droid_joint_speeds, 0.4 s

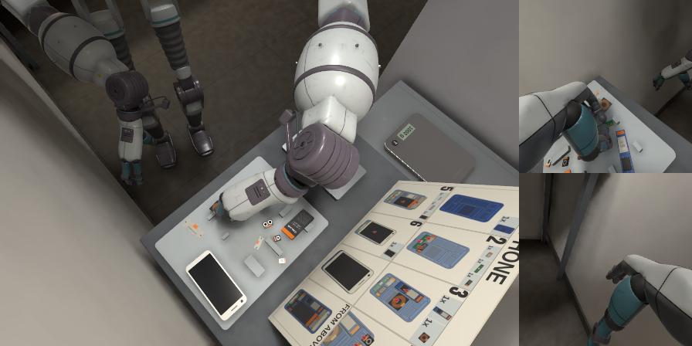R joints -11 12 -29 105 -37 -67 78, 337 -121 573, 0 1 -100, 82 -57 0, 119, tips 21 -14 152, 30 130 154, 6 130 154. L joints 53 32 -50 83 82 -72 -51, 664 92 844, -9 -1 -100, -11 99 -1, 0, tips 24 -45 133, 27 -72 135, 9 -56 79. Torso joints 548. Base. Camera 832 25 1482, -33 19 -93, 38 92 5

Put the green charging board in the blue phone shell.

[0.00, 0.00, 0.00, 0.00, 0.00, 0.00, 0.00, 0.00, 0.000, 0.000, 0.000, 0.000, 0.000, 0.000, 0.000, 0.000, 0.000, 0.01, 0.02, 0.01, 0.04, 0.01, -0.03, 0.02, 1.00, 0.000, 0.000, 0.000, 0.000, 0.000, 0.000, 0.000, 0.000, 0.000, 0.000, 0.000, 0.000, 0.000]
